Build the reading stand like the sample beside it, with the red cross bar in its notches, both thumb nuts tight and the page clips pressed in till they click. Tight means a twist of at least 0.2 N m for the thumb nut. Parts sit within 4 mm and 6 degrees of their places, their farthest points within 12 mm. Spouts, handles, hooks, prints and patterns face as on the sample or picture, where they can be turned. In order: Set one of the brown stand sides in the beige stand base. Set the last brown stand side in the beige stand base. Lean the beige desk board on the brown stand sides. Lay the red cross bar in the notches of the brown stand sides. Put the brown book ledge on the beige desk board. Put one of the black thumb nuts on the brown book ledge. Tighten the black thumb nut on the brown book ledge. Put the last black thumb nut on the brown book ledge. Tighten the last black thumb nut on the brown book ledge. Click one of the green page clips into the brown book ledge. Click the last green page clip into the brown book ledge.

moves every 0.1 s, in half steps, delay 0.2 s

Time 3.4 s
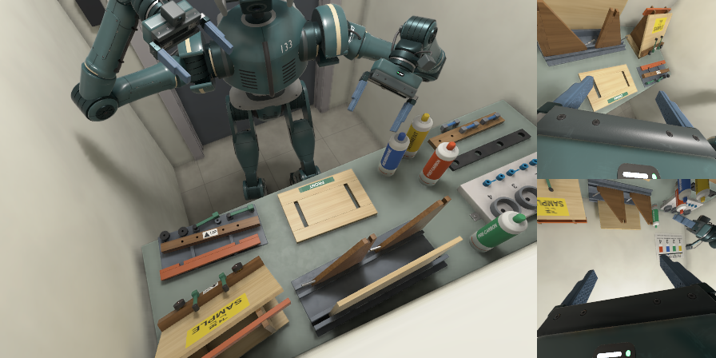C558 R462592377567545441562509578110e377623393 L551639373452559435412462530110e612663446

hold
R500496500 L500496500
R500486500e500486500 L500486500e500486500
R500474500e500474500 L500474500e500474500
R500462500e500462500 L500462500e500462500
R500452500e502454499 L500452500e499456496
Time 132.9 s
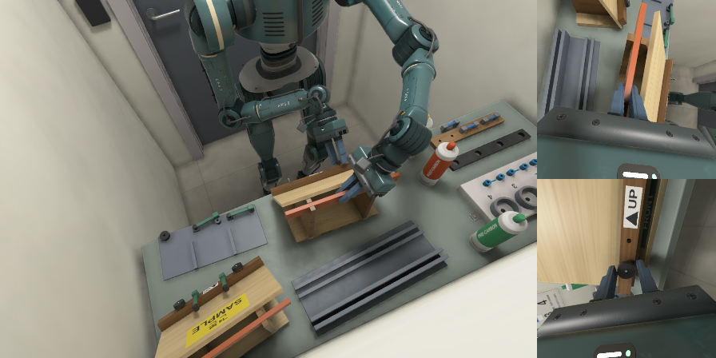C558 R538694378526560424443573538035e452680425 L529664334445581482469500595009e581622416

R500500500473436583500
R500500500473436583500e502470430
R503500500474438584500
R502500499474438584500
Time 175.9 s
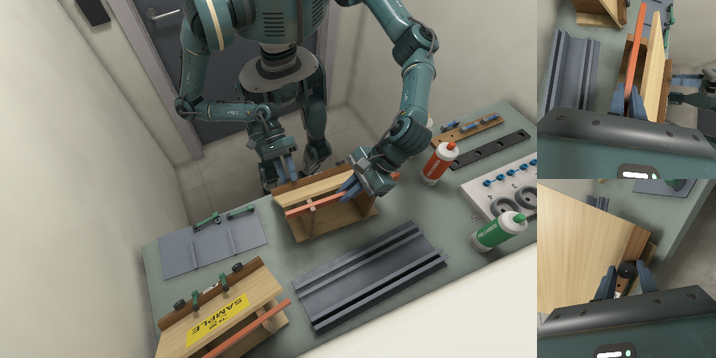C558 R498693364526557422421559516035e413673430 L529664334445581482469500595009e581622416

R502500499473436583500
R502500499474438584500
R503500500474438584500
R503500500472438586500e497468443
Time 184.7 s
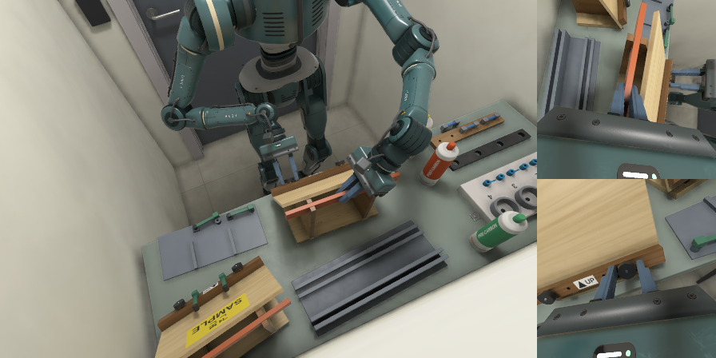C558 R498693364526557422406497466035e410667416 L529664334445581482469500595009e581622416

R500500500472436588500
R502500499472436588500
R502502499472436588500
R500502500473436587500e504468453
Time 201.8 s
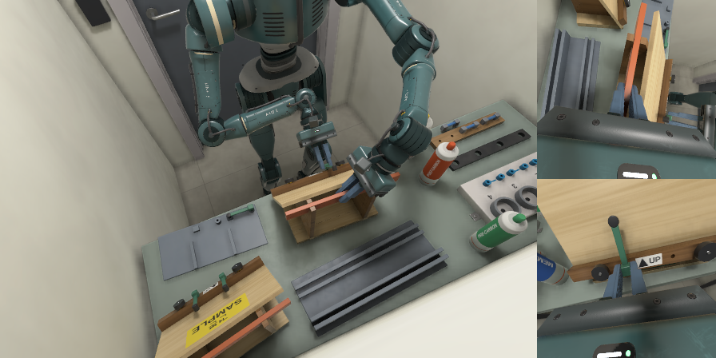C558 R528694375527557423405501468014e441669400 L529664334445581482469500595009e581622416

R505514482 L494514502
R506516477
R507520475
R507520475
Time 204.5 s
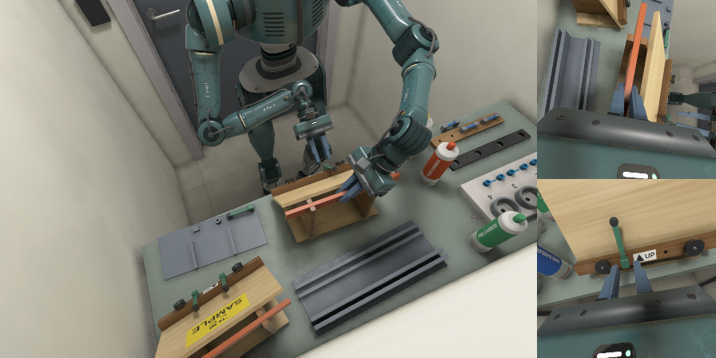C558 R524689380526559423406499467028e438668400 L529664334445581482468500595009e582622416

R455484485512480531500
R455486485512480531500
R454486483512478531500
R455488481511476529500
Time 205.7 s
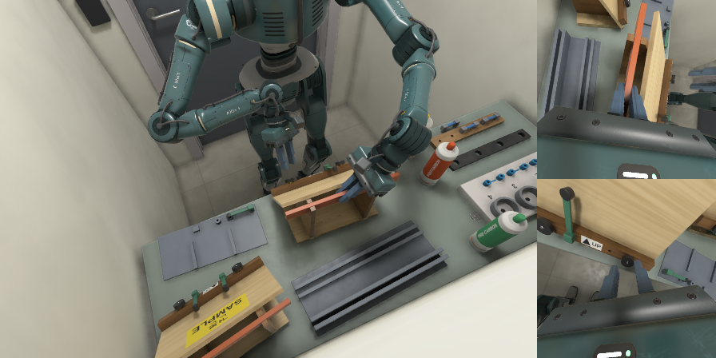C558 R497681370516586452446467423027e413643386 L529664334445581482468500595009e582622416

R462506473515470519500
R460508472515468519500
R460510472517468517500
R462512473517470517500
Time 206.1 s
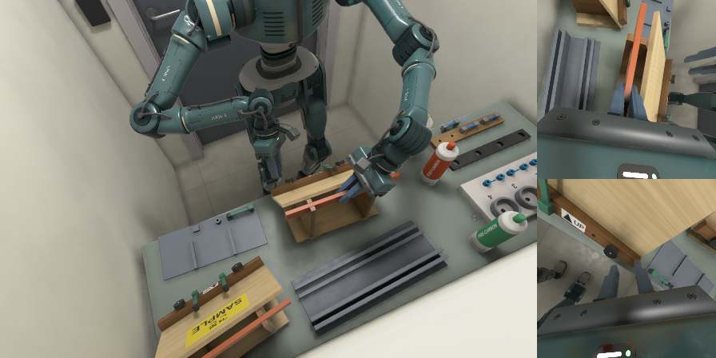C558 R488681364513593464469470410027e406635386 L529664334445581482468500595009e582622416

R464514474516468516500
R464516474518468515500
R464518474518468512500
R463520475518468512500
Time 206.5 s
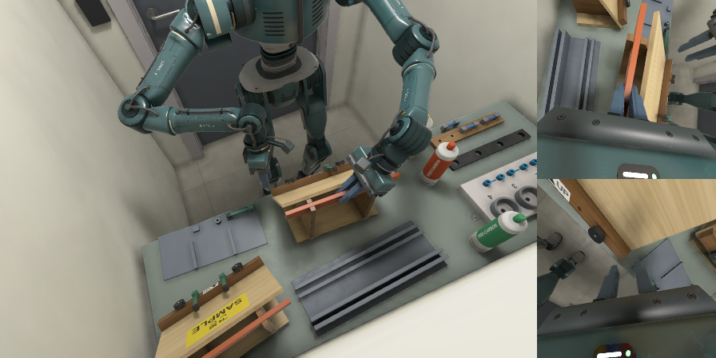C558 R481684358508597478494478403027e403631387 L529664334445581482468500595009e582622416

R464522476520466511500
R466522475519468509500
R468522476516472506500
R471526479512480504500
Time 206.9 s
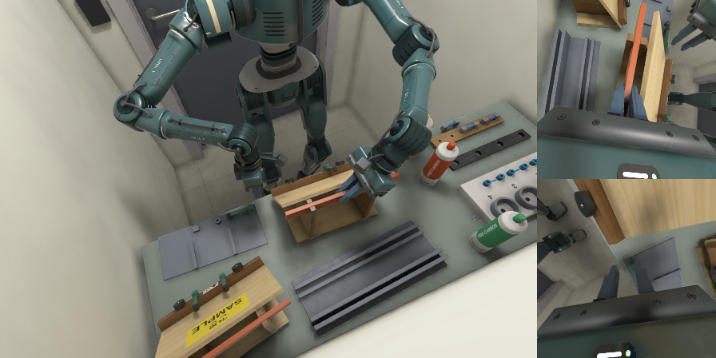C558 R473688353504600492518492402027e402629386 L529664334445581482468500595009e582622416

R479528483507488503500
R490528492
R497522500
hold
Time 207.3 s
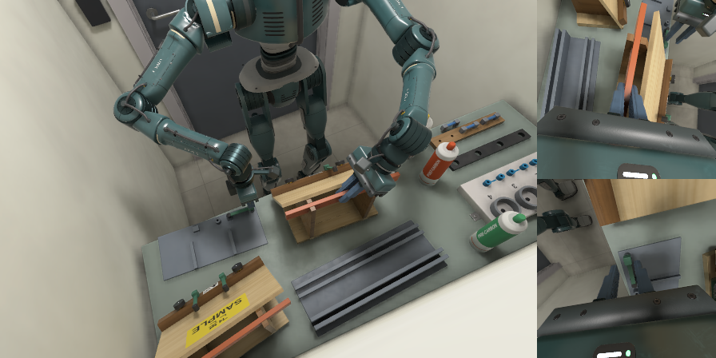C558 R468694349502600500531499405027e403630386 L529664334445581482469500595009e582622416

hold
hold
hold
R500508497
R502518496501500502500
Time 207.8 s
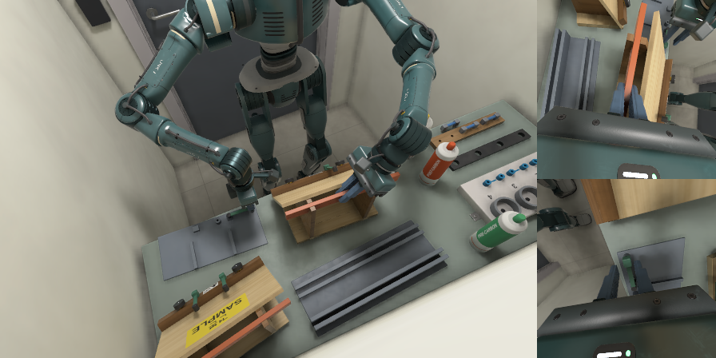C558 R468696349502600500531499405027e403630387 L529664334445581482469500595009e582622416

R502528499
R502532499
R502528499
R502520499
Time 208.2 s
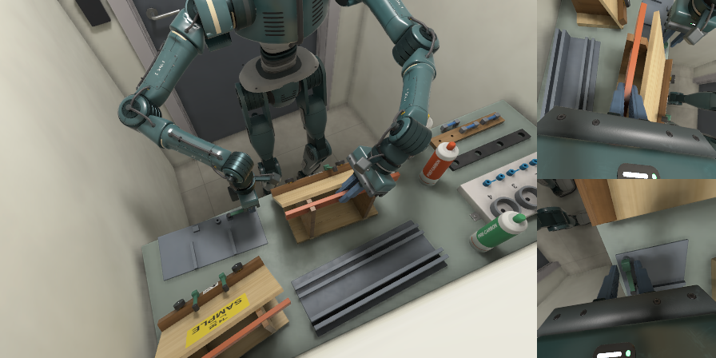C558 R468701348501600500531500405027e404633386 L529664334445581482469500595009e582622416

hold
hold
R500500500
R500500500500500500472
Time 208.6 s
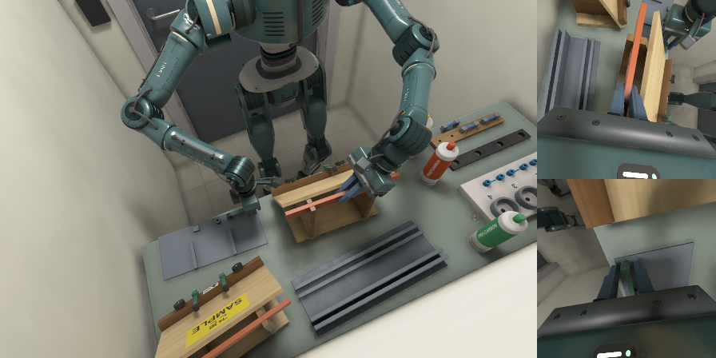C558 R468703348501600500530500405027e405634386 L529664334445581482469500595009e582622416

hold
hold
hold
hold
hold
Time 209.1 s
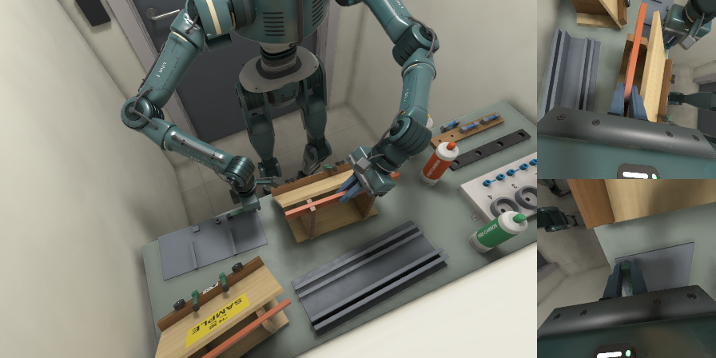C558 R468703348501600500531500405015e405634386 L529664334445581482469500595009e582622416

R499494498
R499484498
R500468500
R500450500
R499446498
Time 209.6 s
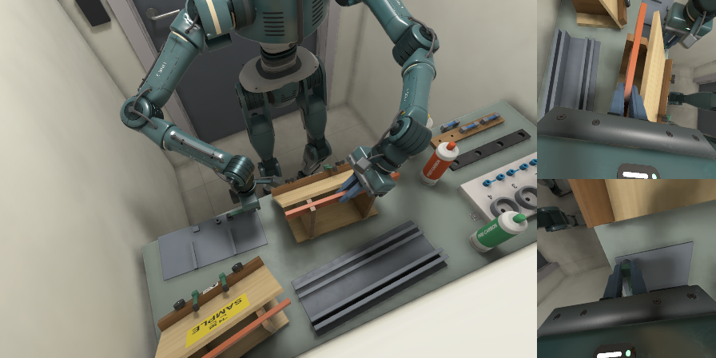C558 R468701348501600500531500405014e404632386 L529664334445581482469500595009e582622416

R500458500
R500476500
hold
R500498500
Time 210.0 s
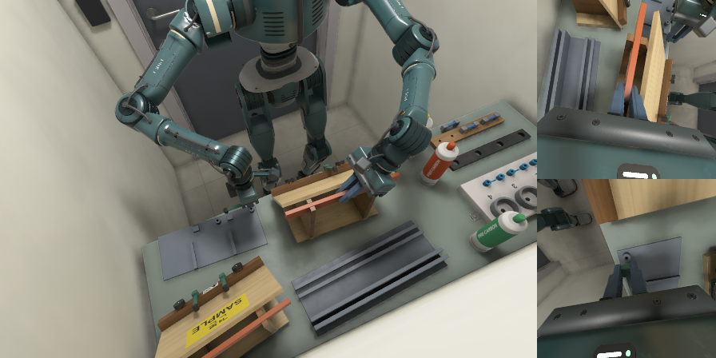C558 R468692348501600500531500405014e403629386 L529664334445581482469500595009e581622416

hold
hold
R508494504499498498500
R516486509497494500500
R522480511492486499500
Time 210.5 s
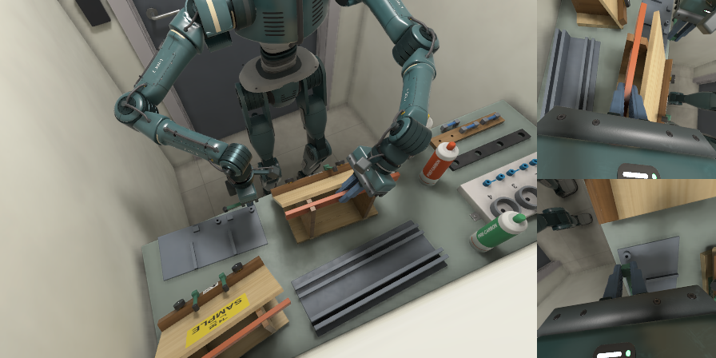C558 R469690349501600500531499405014e403629386 L529664334445581482469500595009e582622416

R528478512488478496500
R529478514482472495500
R529476514481468497500
R530476515482468498500
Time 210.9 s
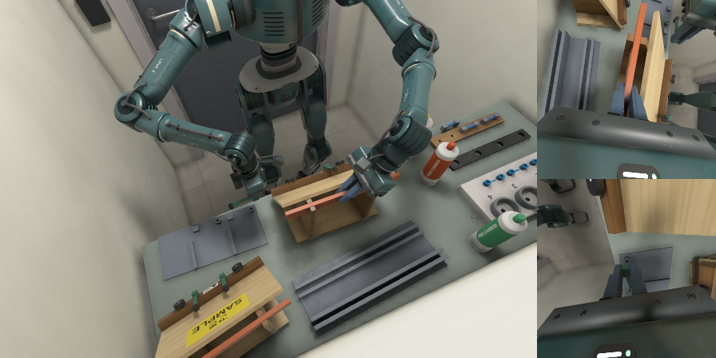C558 R474686351504600491544491411014e403629386 L529664334445581482469500595009e582622416

R530478515482468498500
R530478515480468499500e501490494
R529478517478468501500
R529480517480468502500
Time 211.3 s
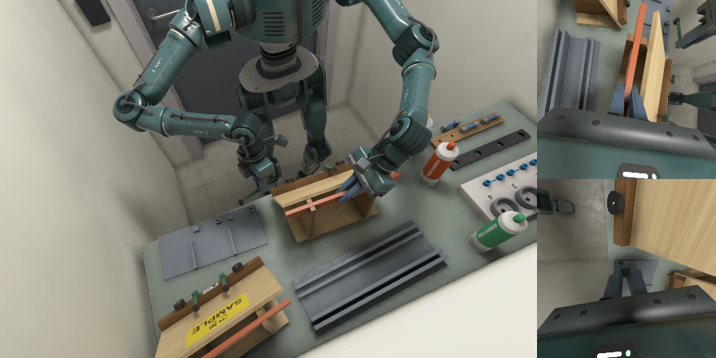C558 R480681355508597478563478426014e403627385 L529664334445581482469500595009e582622416

R530482518480470502500
R531482520478470503500
R532484521477470506500
R531486520477470506500
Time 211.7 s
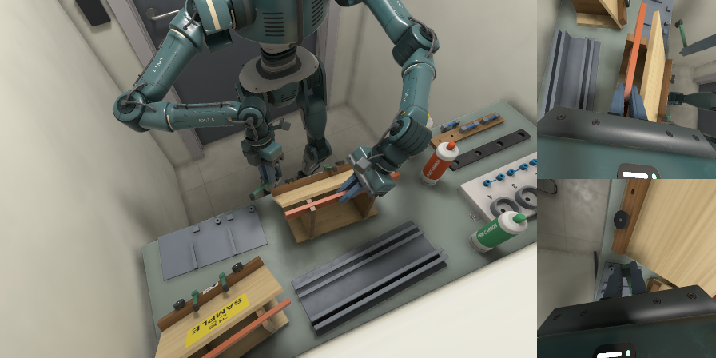C558 R486677359513593466578469446014e405627384 L529664334445581482469500595009e582622416

R529488521477470506500
R530490523477472509500
R530494525477472509500
R530500525475472510500
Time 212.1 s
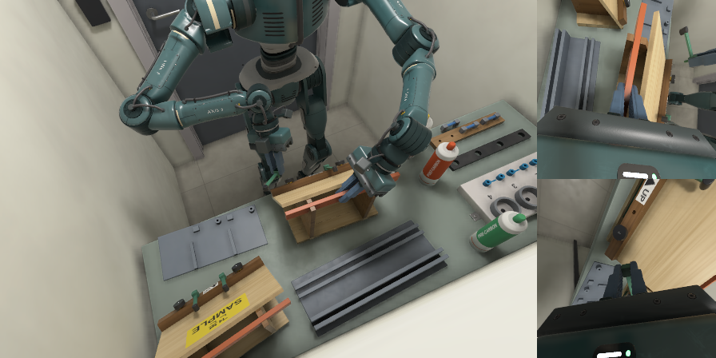C558 R493674364517587453589467470014e409629381 L529664334445581482469500595009e582622416

R527506525476474512500
R526512523476474512500
R526516523475474513500
R522520521475476513500
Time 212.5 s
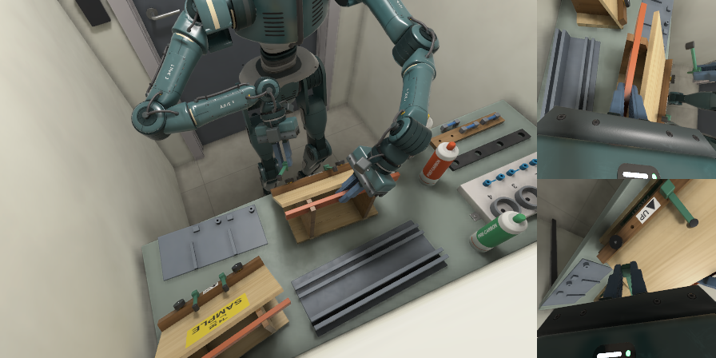C558 R499675369520579442595471493014e416633379 L529664334445581482469500595009e582622416

R521522519476476514500
R520526518474476516500
R519528516474478516500
R515530514474480516500
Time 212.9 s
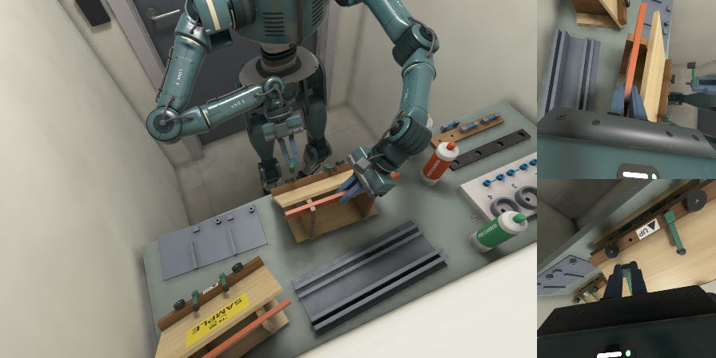C558 R503680373524570432597482515014e422638379 L529664334445581482469500595009e582622416

R512530511476482514500
R515532507482486513500
R514534502489490508500
R511528492
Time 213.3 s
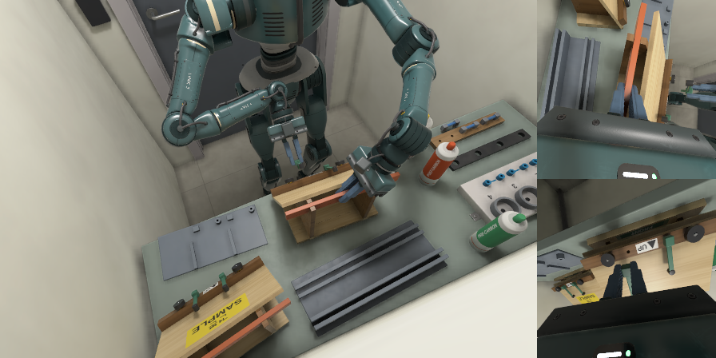C558 R506686375526561425596494528014e427641379 L529664334445581482469500595009e582622416

R507520485
R504510488500500500500
hold
hold
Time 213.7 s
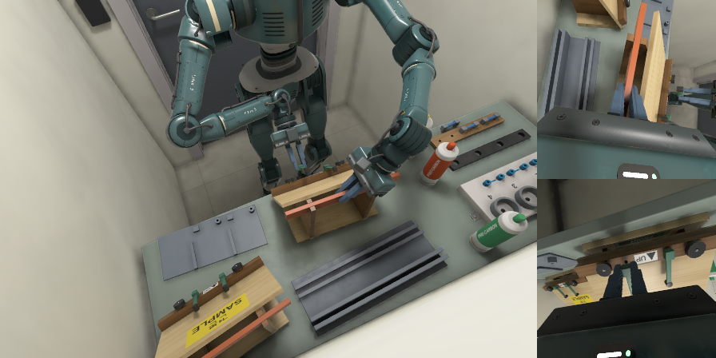C558 R508691374527559423595498531014e430643379 L529664334445581482469500595009e582622416

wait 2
R501502494498500501500
R502506489
R505510487497500500500
R505510487
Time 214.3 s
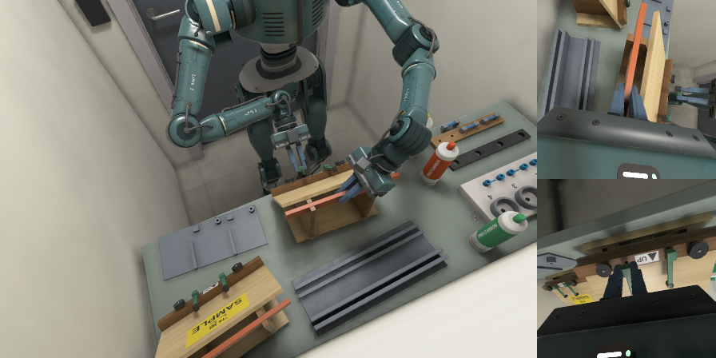C558 R508691373526558423595499531014e430643379 L529664334445581482469500595009e582622416

R504510488
R502508489
hold
hold
